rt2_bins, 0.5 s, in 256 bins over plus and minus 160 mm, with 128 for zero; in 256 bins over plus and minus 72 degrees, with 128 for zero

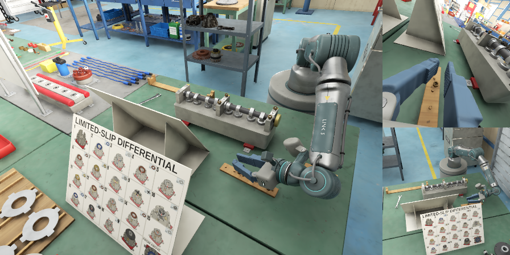R 668 -59 68, -20 -91 -35, -98 17 10, 17. Base. Camera 1151 114 633, -61 -46 -64, -56 83 -7

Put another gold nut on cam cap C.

0 128 128 115 128 128 128 207 128 128 128
